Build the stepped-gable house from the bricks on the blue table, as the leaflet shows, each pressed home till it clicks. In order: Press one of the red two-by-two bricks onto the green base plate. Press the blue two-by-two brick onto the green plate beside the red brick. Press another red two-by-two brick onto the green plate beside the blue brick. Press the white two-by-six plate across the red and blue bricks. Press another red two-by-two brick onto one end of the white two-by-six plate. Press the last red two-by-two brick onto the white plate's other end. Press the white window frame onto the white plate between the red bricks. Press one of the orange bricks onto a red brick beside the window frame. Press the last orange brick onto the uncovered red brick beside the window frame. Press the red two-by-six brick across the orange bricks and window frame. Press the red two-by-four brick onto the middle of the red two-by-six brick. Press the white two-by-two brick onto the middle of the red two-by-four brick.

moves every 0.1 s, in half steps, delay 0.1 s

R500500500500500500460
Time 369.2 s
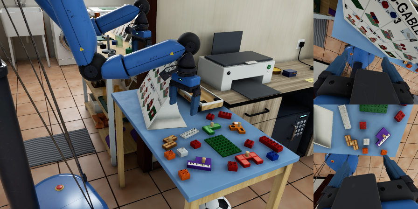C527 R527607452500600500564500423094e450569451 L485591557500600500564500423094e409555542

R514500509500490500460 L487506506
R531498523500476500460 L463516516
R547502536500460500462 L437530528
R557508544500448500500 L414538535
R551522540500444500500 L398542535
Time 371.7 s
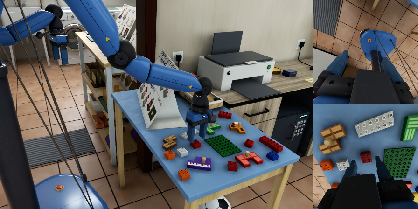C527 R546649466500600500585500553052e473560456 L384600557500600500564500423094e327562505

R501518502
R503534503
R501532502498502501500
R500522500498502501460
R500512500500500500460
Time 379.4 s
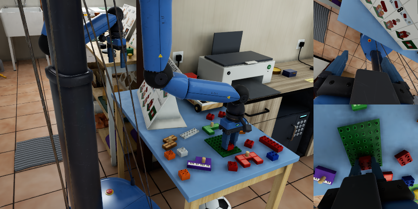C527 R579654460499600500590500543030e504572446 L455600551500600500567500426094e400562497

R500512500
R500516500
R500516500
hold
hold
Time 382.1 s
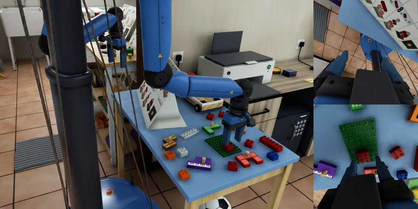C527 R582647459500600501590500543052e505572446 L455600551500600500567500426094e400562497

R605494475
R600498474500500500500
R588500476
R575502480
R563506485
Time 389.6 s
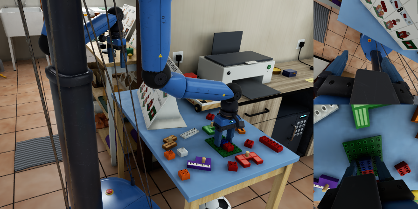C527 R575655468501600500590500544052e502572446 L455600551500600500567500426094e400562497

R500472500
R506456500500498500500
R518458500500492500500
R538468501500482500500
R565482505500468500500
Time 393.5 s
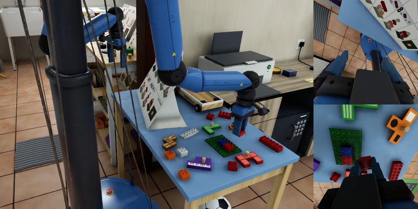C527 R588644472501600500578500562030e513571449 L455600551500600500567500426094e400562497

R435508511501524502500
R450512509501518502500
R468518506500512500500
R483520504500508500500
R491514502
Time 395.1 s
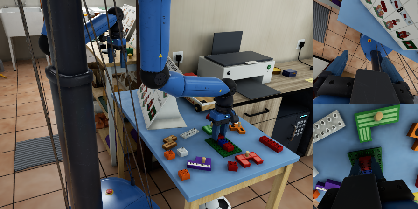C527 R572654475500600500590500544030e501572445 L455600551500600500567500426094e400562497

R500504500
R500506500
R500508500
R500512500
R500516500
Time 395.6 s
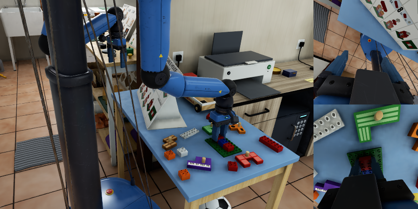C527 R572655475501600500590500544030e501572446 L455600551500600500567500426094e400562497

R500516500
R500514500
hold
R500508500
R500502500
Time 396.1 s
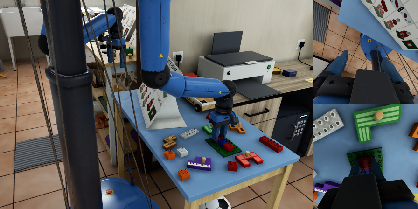C527 R572655475500600500590500544030e502572446 L455600551500600500567500426094e400562497

hold
hold
hold
R500500500
hold
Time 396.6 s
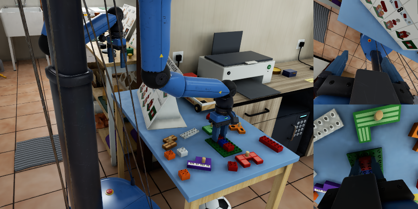C527 R572655475500600500590500544030e502572446 L455600551500600500567500426094e400562497

hold
hold
R500500500500500500522
hold
hold
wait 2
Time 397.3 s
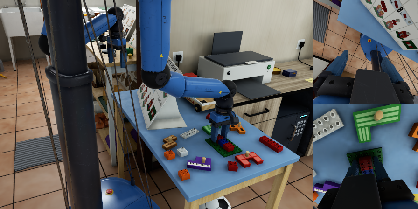C527 R572655475500600500590500544050e502572446 L455600551500600500567500426094e400562497

hold
R500498500
R499480498
R497456500500502500500
R487456506500516500500
R471468512500534500500
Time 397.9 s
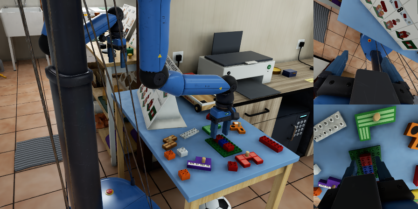C527 R572649475501600500591499542052e500572445 L455600551500600500567500426094e400562497

R459482517500548500500
R455492521500556500500
R453496522501558502500
R455498521501560502500
R456500520500560500500
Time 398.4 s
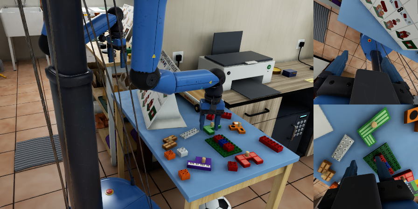C527 R560645481501600500600499494052e493572441 L455600551500600500567500426094e400562497

R455502521500560500500
R455504521501560502500
R453508519501560502500
R459518520501556502500
R462526517501552502500
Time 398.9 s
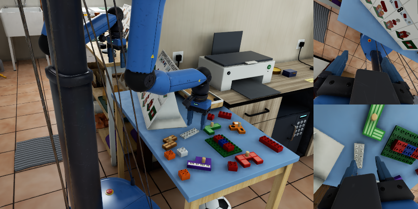C527 R547647486500600499580499440052e489571435 L455600551500600500567500426094e400562497

R475530511500538500500
R491530505500520500500
R498520501503508500500
hold
R499500498500500500500
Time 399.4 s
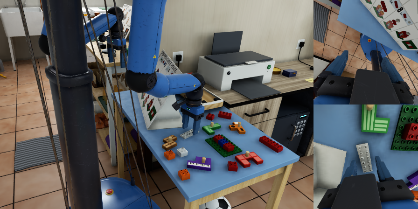C527 R543654488500600500563500422052e490571434 L455600551500600500567500426094e400562497

hold
R500500500
R500510503
R501522504
R501518502
hold
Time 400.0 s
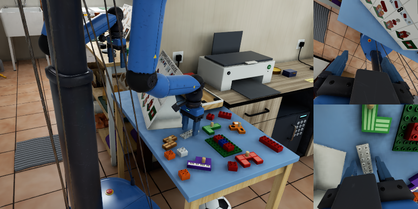C527 R543656489500600500563500423052e491571434 L455600551500600500567500426094e400562497

R500502500
R500506500500500500460
R500506500500500500460
R500504500500500500460
R500502500500500500460
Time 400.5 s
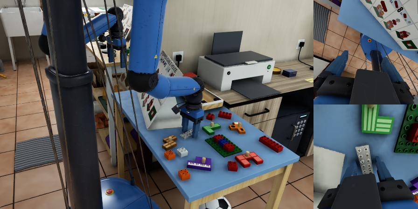C527 R543658489500600500563500423050e491571435 L455600551500600500567500426094e400562497

R500500500500500500465
hold
hold
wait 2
R502476499500492500500
R506454498500482500500
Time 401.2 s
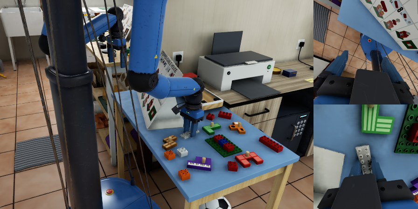C527 R543658489500600500564500423031e491571435 L455600551500600500567500426094e400562497

R518450487500466500500
R531456478500452500500
R543466473500446500500
R549478471497446500500
R549490468497444500500
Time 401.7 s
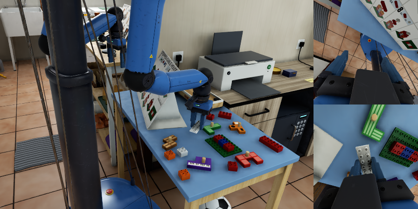C527 R551646484500600501589500454031e489571435 L455600551500600500567500426094e400562497

R549496468500444500500
R547498469500444500500
R547500469499444498500
R552500468499446498500
R551502467499446498500
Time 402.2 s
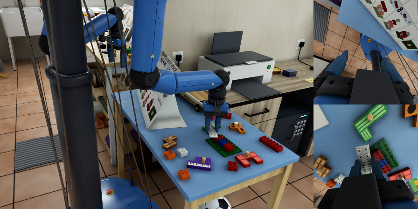C527 R564645475500600500600500507031e492572441 L455600551500600500567500426094e400562497

R549506471499452498500
R541512475499460498500
R527516482500472500500
R513518491500484500500
R505512496
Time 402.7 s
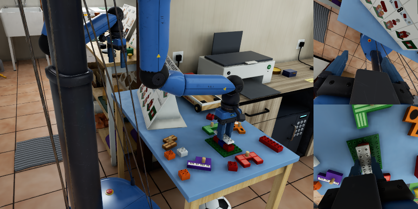C527 R575648468500600500591500542031e500572445 L455600551500600500567500426094e400562497

hold
hold
R501504502500498500500
R503508500
R502508499
R500508500
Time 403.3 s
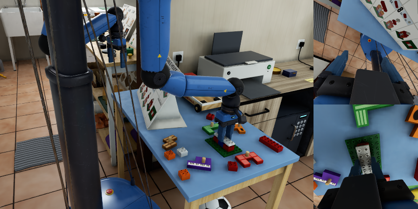C527 R576650468500600500590500545031e501572446 L455600551500600500567500426094e400562497

R498512501
R498518501
R500526500
R499530498
R499532498
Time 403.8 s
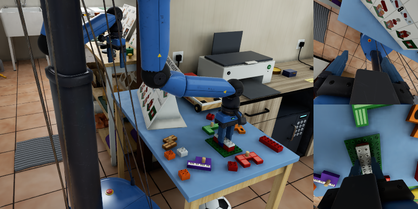C527 R576651468501600500590500545031e502572446 L454600551500600500567500426094e400562497

R497530500
hold
R497528500
R497516500
R497506500
R498502501
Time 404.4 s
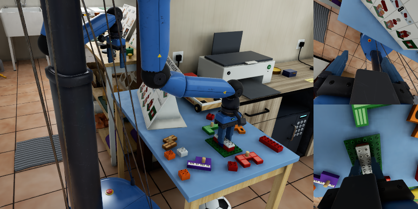C527 R576652468501600500590500545031e502572446 L455600551500600500567500426094e400562497

hold
R497502500
hold
hold
hold
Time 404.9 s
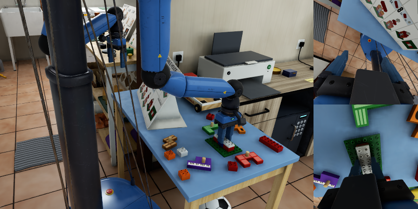C527 R576652468501600500589500545031e502572446 L455600551500600500567500426094e400562497

R500502500501500502521
hold
hold
hold
hold
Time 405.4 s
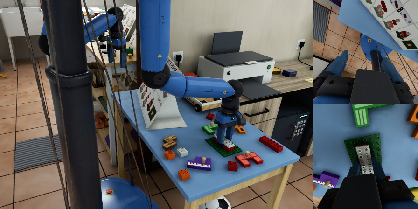C527 R575652468500600500589500545044e502572446 L455600551500600500567500426094e400562497

R500500500500500500500
R499494498
R500478494500504500500
R501464486500510500500
R500468460500520500500
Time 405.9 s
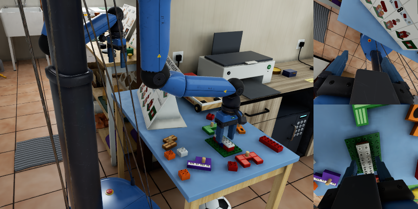C527 R576649467500600500591500543052e501572446 L455600551500600500567500426094e400562497

R500480433500532500489
R500490415500540500500
R501496406498546501500
R500502412498544501500
R502504424499536498500
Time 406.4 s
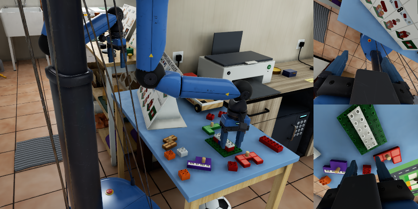C527 R576645446500600501600500509048e497572446 L455600551500600500567500426094e400562497

R501510438499528498500
R501516452498522501500
R502522472498512501500
R501524489497506500500
R499516496
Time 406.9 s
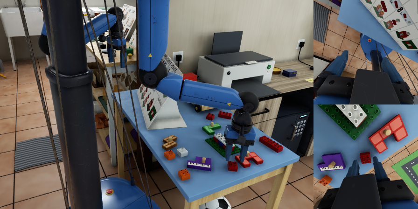C527 R576649433500600500599500488041e499572446 L455600551500600500567500426094e400562497

hold
hold
R498502501
R498514501
R500524500
R502526499
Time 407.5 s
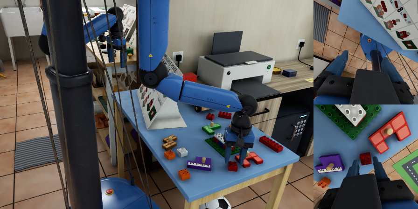C527 R576652433500600500599500487041e500572446 L455600551500600500567500426094e400562497

R500524500500500500460
R500516500
R500506500
R500502500
hold
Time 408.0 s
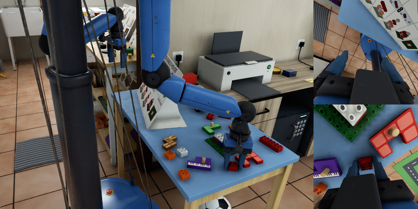C527 R576657433500600500599500487041e501572446 L455600551500600500567500426094e400562497

hold
hold
hold
R498478501500496500500
R500454506500492500500
R498444523500486500500
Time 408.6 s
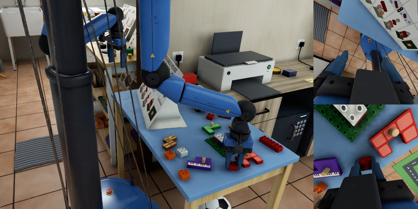C527 R576655433500600499599500488031e501572446 L455600551500600500567500426094e400562497

R496446544500478500500
R492460570501470502500
R492474592501464502500
R492486597500462500500
R489496594501464502500
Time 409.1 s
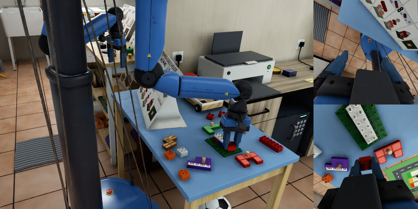C527 R575643448500600499599500512031e496572446 L455600551500600500567500426094e400562497

R491502584503468500500
R493504575503474500500
R494508563500480500500
R495512549500484500500
R496518532503488500500
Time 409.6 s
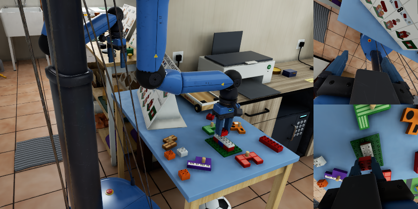C527 R572643470500600499592500539031e498572444 L455600551500600500567500426094e400562497

R500520518
R501512507500498500500
hold
hold
R500504500
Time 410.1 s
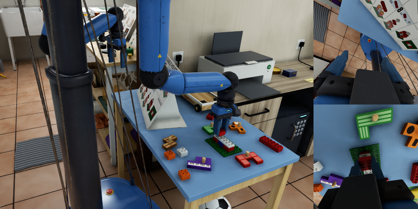C527 R572647475500600499590500544031e500572445 L455600551500600500567500426094e400562497

R498510501500498500500
R501510502
R500508500
R500508500
R499512498
